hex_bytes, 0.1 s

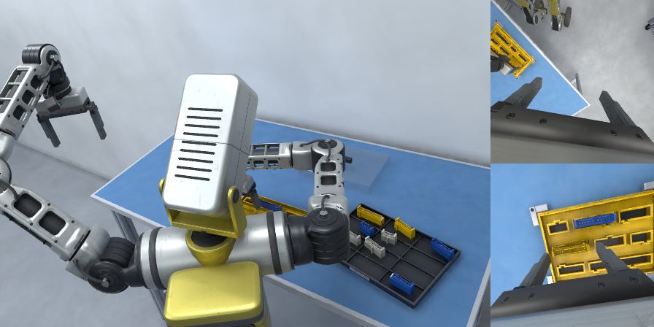R -149 860 1017, 13 97 19, 84 -1 -55, 86. L -502 487 902, 0 100 0, -100 0 -3, 110. Base. Camera 927, -10 57 81, 99 17 0

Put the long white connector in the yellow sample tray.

81E8EE79D8838065E9377800800800800800800000800800800
